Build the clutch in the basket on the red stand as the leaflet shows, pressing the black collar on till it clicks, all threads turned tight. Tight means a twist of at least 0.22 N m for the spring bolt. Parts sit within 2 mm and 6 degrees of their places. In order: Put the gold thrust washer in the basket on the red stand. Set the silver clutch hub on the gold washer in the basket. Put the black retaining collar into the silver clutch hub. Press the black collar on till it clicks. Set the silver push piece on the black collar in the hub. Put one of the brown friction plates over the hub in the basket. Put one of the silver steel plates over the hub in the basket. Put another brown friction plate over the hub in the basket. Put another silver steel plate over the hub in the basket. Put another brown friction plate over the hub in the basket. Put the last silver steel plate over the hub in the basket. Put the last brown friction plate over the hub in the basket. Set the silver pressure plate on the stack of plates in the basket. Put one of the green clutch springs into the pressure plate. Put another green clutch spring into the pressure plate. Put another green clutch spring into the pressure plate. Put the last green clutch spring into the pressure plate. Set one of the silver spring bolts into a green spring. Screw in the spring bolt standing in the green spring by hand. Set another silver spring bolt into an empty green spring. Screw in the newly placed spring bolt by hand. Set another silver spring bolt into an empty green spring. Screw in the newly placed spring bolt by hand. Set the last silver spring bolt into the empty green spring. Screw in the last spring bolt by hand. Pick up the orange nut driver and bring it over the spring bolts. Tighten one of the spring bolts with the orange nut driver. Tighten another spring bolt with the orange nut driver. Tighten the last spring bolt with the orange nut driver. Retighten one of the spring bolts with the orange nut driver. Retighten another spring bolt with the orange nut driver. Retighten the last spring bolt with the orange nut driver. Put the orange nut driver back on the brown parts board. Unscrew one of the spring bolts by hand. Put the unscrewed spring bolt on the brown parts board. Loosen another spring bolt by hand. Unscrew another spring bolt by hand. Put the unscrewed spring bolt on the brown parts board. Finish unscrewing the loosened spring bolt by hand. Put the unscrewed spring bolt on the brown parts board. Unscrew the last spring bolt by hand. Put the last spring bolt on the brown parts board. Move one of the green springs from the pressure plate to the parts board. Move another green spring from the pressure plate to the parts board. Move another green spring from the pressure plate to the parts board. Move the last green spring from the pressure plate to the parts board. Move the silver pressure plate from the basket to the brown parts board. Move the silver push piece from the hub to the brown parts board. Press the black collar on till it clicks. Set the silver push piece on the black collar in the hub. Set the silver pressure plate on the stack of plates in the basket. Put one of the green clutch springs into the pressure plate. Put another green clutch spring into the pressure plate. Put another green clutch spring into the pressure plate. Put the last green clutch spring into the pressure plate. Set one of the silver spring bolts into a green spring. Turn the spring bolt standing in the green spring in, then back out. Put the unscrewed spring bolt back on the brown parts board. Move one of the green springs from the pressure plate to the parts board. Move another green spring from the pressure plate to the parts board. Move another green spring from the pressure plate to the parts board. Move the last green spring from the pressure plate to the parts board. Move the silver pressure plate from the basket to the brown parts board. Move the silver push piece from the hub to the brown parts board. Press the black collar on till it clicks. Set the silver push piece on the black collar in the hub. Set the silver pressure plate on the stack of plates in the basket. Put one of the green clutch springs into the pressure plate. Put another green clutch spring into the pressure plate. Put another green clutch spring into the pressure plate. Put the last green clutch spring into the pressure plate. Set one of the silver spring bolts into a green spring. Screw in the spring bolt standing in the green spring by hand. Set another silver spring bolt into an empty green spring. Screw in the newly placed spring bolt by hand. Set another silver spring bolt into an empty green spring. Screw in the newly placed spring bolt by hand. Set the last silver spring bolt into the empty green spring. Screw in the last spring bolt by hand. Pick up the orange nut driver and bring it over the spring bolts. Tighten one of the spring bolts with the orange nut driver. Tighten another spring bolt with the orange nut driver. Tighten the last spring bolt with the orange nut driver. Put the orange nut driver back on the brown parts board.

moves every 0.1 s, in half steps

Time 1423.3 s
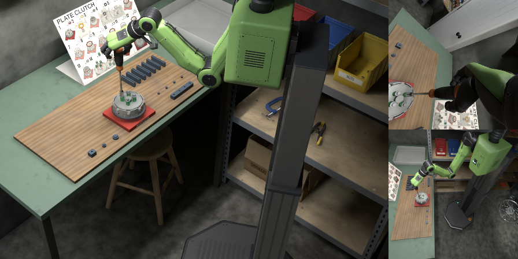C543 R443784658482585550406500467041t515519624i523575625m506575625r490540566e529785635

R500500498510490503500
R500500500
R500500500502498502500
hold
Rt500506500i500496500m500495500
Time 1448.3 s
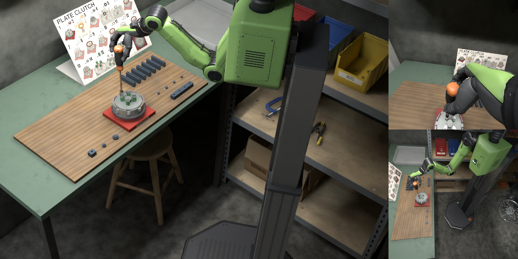C543 R445783657466591475441500580052t515513624i523580625m506580625r490540565e534785643

R498500500504496496500
R498498498508490492500
R496498498511484487500
R496498498515478483500
R496498496517474481500
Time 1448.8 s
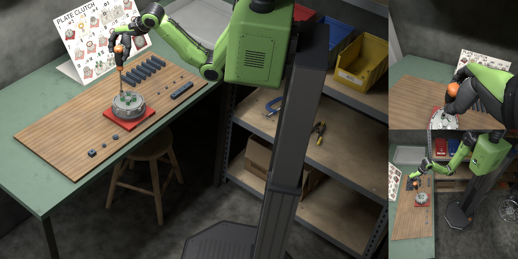C543 R444783657477595479432500573052t515513624i523580625m506580625r490540566e530784643

R496498496517472483500
R496498496517470485500
R498498496519470487500
R496498496519468487500
R498500496519468489500
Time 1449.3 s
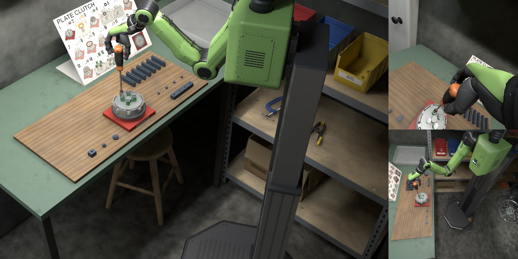C543 R444783657494599491415500553052t515513624i523580625m506580625r490540566e524782642

R498500496520468491500
R498500496518470491500
R498500496518468493500
R500500496520468493500
R500500496520468495500
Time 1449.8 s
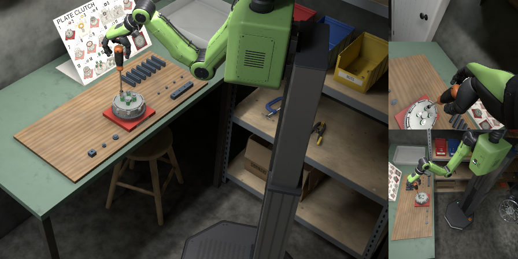C543 R444783657502600508404500526052t515513624i523580625m506580625r490540566e522781640

R500500496520468497500
R500500494520468497500
R502500494522468499500
R502500496522468501500
R502502496522470501500
